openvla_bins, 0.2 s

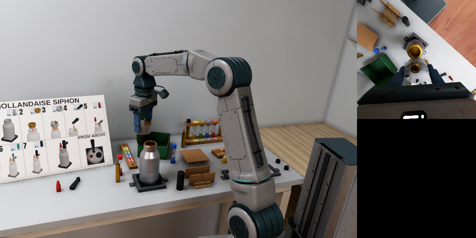R -130 27 1113, -7 92 37, -47 30 -83, 59. Base. Camera 689, 7 -92 -38

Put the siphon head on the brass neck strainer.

129 135 131 128 132 130 113 128 128 128
